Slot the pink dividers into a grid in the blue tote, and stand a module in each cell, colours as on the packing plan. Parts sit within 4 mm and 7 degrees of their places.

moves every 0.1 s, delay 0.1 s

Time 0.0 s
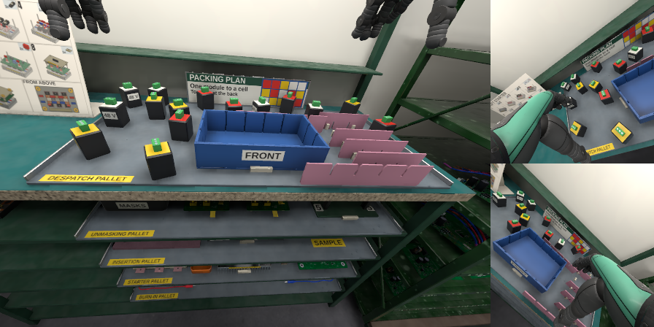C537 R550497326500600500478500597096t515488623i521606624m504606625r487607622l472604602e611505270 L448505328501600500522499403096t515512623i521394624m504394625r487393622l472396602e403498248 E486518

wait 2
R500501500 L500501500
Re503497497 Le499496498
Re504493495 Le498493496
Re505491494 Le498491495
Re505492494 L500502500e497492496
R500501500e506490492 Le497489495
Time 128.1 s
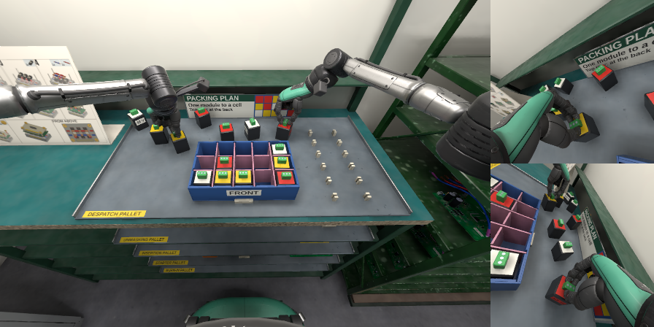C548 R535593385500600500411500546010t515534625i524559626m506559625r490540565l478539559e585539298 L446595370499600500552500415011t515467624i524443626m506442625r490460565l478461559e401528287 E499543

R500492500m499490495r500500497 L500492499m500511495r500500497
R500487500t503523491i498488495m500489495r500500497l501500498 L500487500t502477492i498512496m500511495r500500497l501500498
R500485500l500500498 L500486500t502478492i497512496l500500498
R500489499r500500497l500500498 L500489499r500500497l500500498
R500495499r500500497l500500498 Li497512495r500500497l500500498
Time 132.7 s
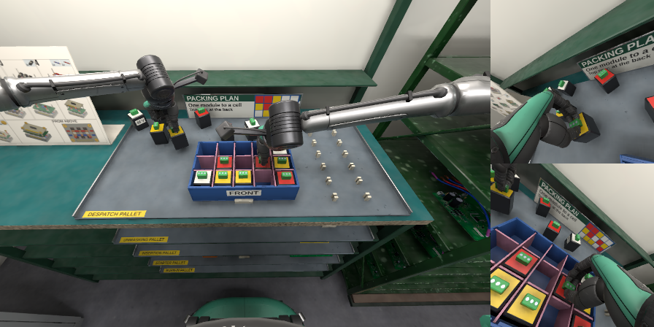C548 R513593339499600503501497600009t515535624i524558626m506558625r490543556l478541551e593520293 L446590370499600500552500415009t515466624i524443626m507442625r490458556l478458551e400526287 E499543

Rt501512496i499494498m500495497
R500498500t499500500i500499500m501500500
Rt500499500i500501500m500501500
R500497500t500499500i500502500m500502500
R500493499t500499500i500502500m500502500
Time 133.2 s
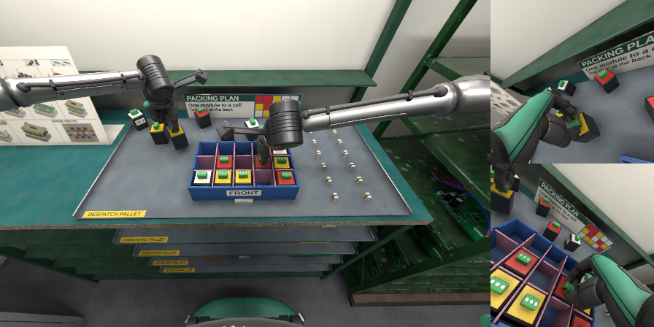C548 R513592339499600503501497600012t515532625i524560626m506560626r490543556l478541551e593520293 L446590370499600500552500415009t515466624i524443626m507442625r490458556l478458551e400526287 E499543

R500487499t500498500i500503500m500503500 L500497500
R500479499t500494500i500506500m500506500r500499504l500500502 L500489500
R502474500500499500500l500499503e504486494 L501477499e500497500
R512471505500494500500t500496500r500498507l501498506 L501464499e499485497
R523473511499489500500l500499504 L504456498e500481497
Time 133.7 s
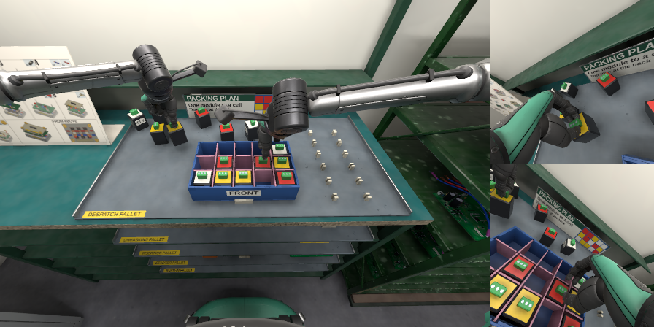C548 R513583339499600503500497600024t515527625i524566626m506566626r490542559l478541553e595516291 L446584370500600500552500415009t515466624i524443626m507442625r490458556l478458551e400526286 E499543

R535481516499484500500r500500503 L516456494501504500500e503481499
R543491519499480500500r500500502l500500502 L530464490500508500500e506484502
R546495522499478500500r500500502 L542477488500511501500
R546497522499478499500r500499503 L548491485500512501500
R544496521500479499500r500500502l501500502 L550499484500513501500
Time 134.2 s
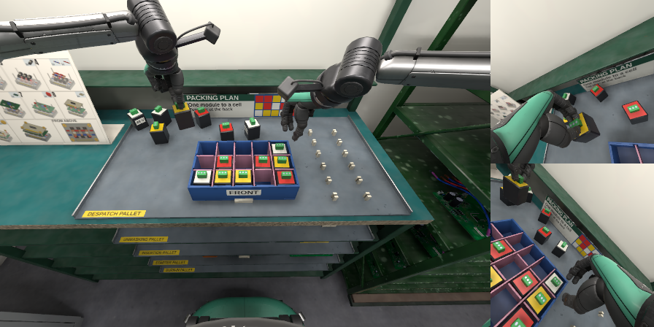C548 R533575349499600501468499595025t515526625i524567626m506566626r490541564l478540558e610517278 L459567366499600501541501409009t515466624i524443626m507442625r490458556l478458551e403517287 E499543

R542496520500479500500r500499501 L550500485500513500500
R537497518500481500500 L551500485500514500500e521496512
R532497515500484499500 L551499484500514501500e522494511
R524497511500488499500 L550499484501513501500e524494511
R517499507500491500500 L547503485501512500500
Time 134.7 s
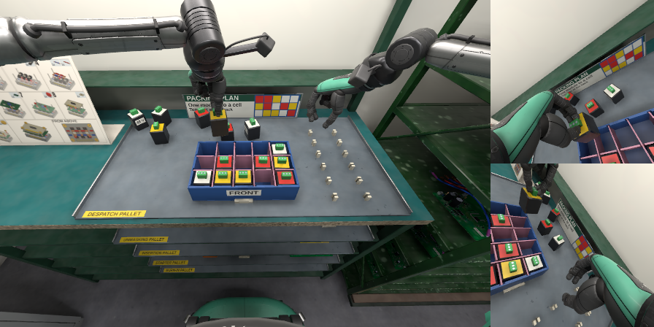C548 R553574359499600500439499579025t515526625i524567626m506566626r490540566l479540559e617522271 L486567357498600501518502402009t515466624i524443626m507442625r490458556l478458551e413515293 E499543

R509499504500495500500 L536511488500510500500
L524519492500507500500
L512521496
L504518498500501499500
L500510499
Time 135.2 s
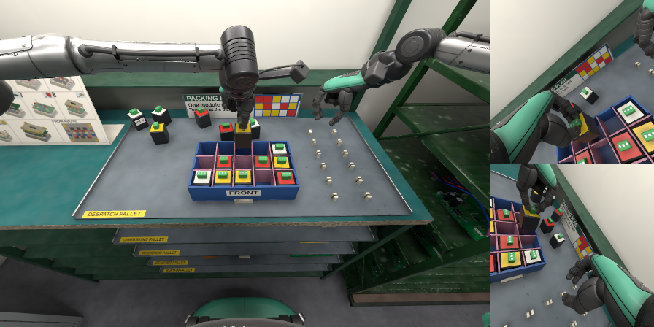C548 R556574360499600500434500576025t515526625i524567626m506566626r490540566l479540559e617523271 L500575353497600502506502400009t515466624i524443626m507442625r490458556l478458551e422518297 E499543

L500503500
L500499500
hold
hold
hold
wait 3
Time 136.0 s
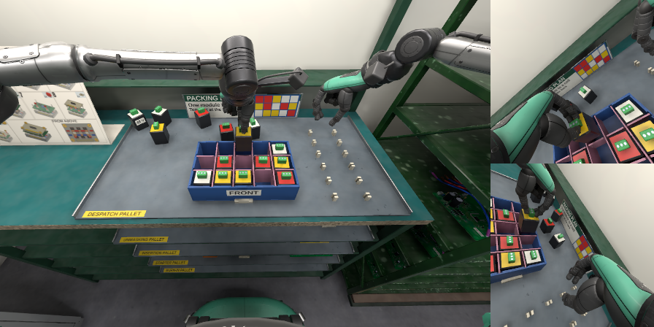C548 R556574360499600500435500576025t515526625i524567626m506566626r490540566l479540559e617523271 L500577353498600502505502400009t515466624i524443626m507442625r490458556l478458551e422519298 E499543

hold
L499503500
L499507500499501501500
L500511500
L500512500e502502501
L500518499e501504501
L500522499
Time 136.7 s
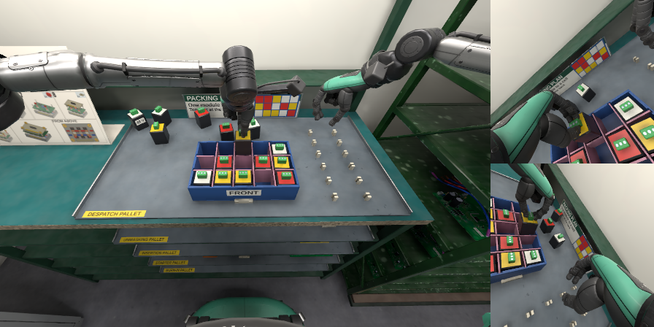C548 R556574360499600500435500576025t515526625i524567626m506566626r490540566l479540559e617523271 L500581353497600501505501400009t515466624i524443626m507442625r490458556l478458551e422521298 E499543

L500524498
R500499500 L500520499
L500515499
L500510500
L500505500
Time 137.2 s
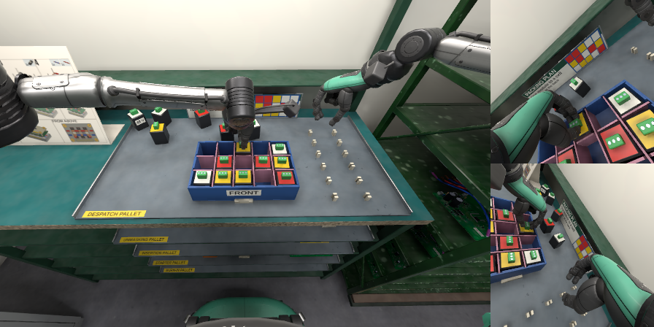C548 R556573360499600500435500576025t515526625i524567626m506566626r490540566l479540559e617523271 L500592352497600501504501400009t515466624i524443626m507442625r490458556l478458551e423526299 E499543

hold
hold
Lt502483494i498509497m499509496r500499500
L499498499t501494499i499503499m500503499r500499500
Lt500501500i500499500m500499500r500501500
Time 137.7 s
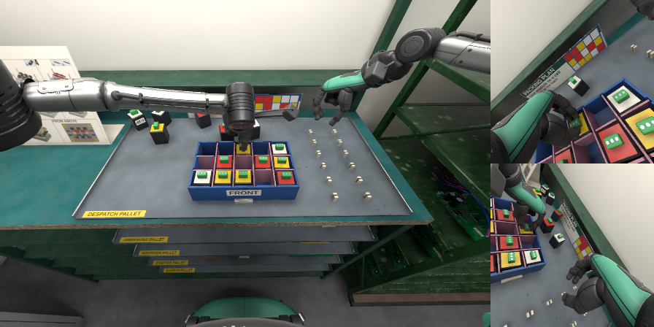C548 R556573360499600500435500576025t515526625i524567626m506566626r490540566l479540559e617523271 L500594353497600501504501400009t515466624i524443626m507442625r490457556l478458551e423526299 E499543

L500497500t500501500i500499500m500499500r500501500
L500492500t500501500i500498500m500498500
L500485500t500502500i500498500m500498500
L500476500t500505500i500493500m500494500r500500501l500501501e498488498
L498471503500499500500i500492500m500493500r500501504e497485497
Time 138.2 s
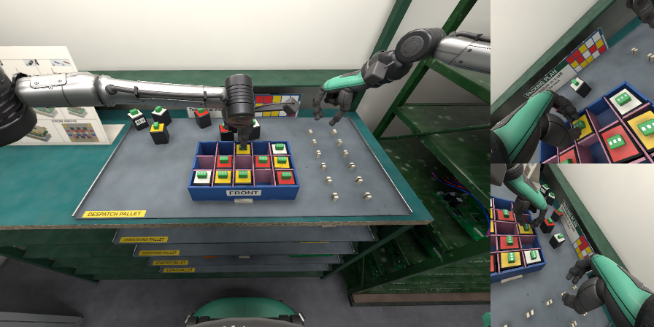C548 R556573360499600500435500576025t515526625i524567626m506566626r490540566l479540559e617523271 L500589353497600501505501400015t515469625i524440626m507439626r490458556l478458551e423525299 E499543

L490476518499497499500t500503500l501502505e499489498
L481484534499494499500r500501507l500501503
L475492544499492499500l501502506
L474498546499492499500r500500504
L477502541499493499500r500500502l501501504
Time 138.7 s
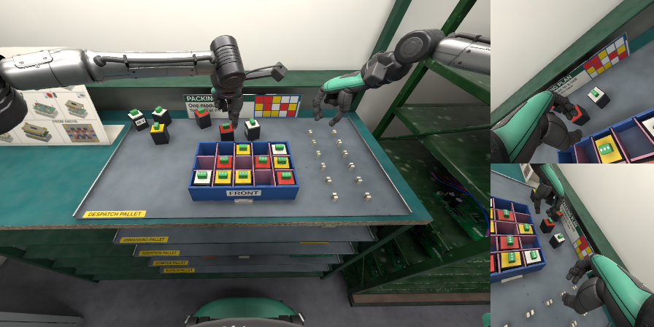C548 R556574360499600500435500576025t515526625i524567626m506566626r490540566l479540559e617523271 L492580367499600500514500401026t515473625i524433626m507433626r490460563l478461556e422522298 E499543

L482505534500494499500r500500502
L488509521500496499500e507504503
L494513510
L498510503
hold
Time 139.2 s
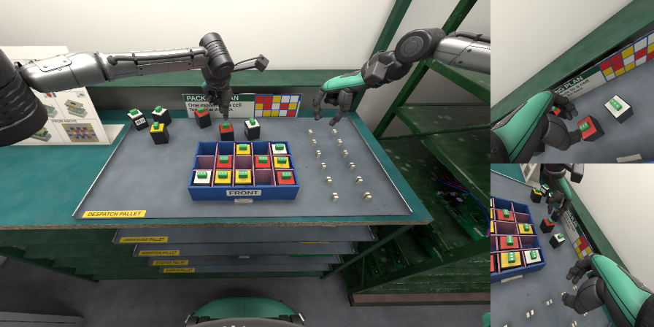C548 R556573360499600500435500576025t515526625i524567626m506566626r490540566l479540559e617523271 L485584380500600498521498402026t515473625i524433626m507433626r490460566l479461559e426525300 E499543

hold
hold
hold
L500508500501500500500
L500515500
L500520500501500500500
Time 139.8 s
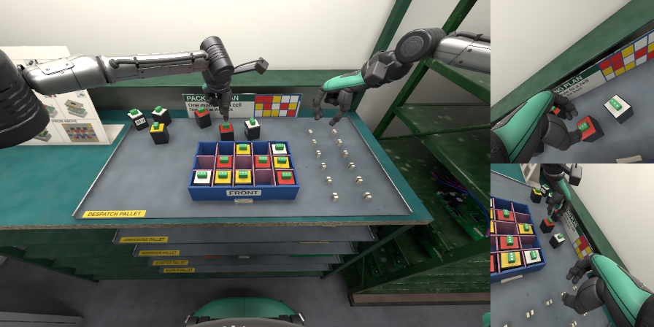C548 R556573360499600500435500576025t515526625i524567626m506566626r490540566l479540559e617523271 L485586380500600499521499402026t515473625i524433626m507433626r490460566l479461559e426526300 E499543

L500519500t500497500i500505500m499504500
L500516499501500500500t500494500i500507500m499506500
L500512499i500507500m500506500
Lt500495500i500507499m500506499
L500502500t500495500i500507499m500506499
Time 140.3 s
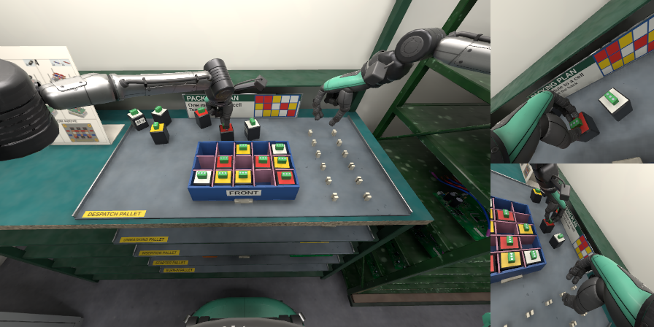C548 R556573360499600500435500576025t515526625i524567626m506566626r490540566l479540559e617523271 L485595380500600500521500402016t515469625i524438626m506438626r490460566l479461559e426530300 E499543

Lt500495500i500502500m500506500
Lt500495498i499503499m500502499
Lt501486495i498507497m500505497r500500498l500499498
L500500500t502479491i498511495m499509494r500500497l500500497
L500496500t503477491i498512495m499510494l501500497
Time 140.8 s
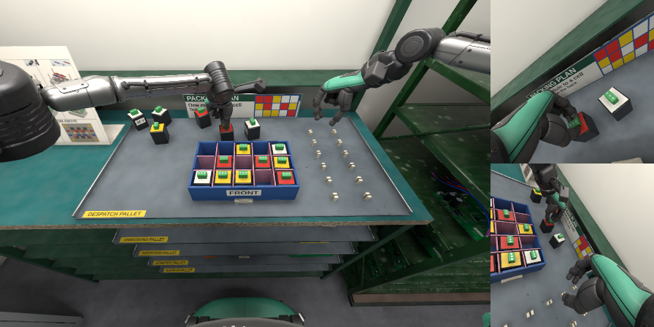C548 R556573360499600500435500576025t515526625i524567626m506566626r490540566l479540559e617523271 L485596380500600500521500402010t515466624i523442626m507441625r490460565l479461558e426531300 E499543

L500492500m499511495r500500497l501500498
L500487500i498512496r500500497l501499498
L500485499l500500498
L500489499r500500497l500500498
hold
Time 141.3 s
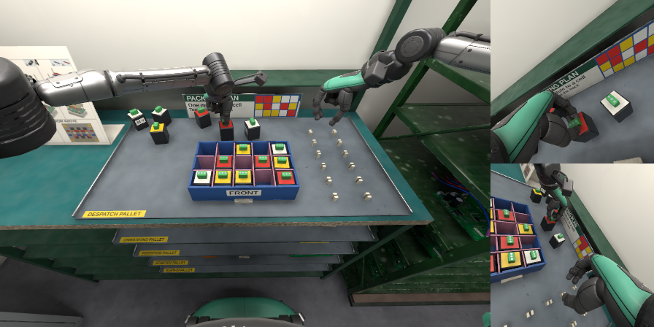C548 R556573360499600500435500576025t515526625i524567626m506566626r490540566l479540559e617523271 L485591380500600500521500402009t515466624i524442626m506442625r491460561l479460555e426529300 E499543

Lr500499497l500499498
hold
L500497500
L500488500r499499498l500499499e501492500
L500477499e499488499
L500464497e498483498
